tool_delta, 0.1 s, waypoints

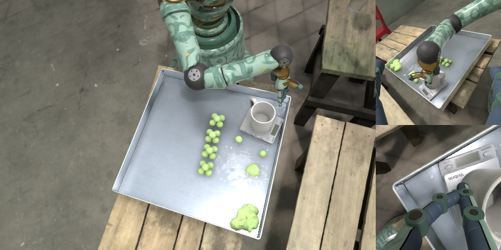R 223 856 436, 19 93 -30, -70 -9 -71, 0, tips 0 14 91, 0 21 104. L 329 572 611, -86 28 -43, -33 33 88, 83, tips 0 50 96, 0 -49 97. Camera 982, -10 92 38, 99 11 0

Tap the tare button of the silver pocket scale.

R512501427500500500500t500508493i500498500 L500500500
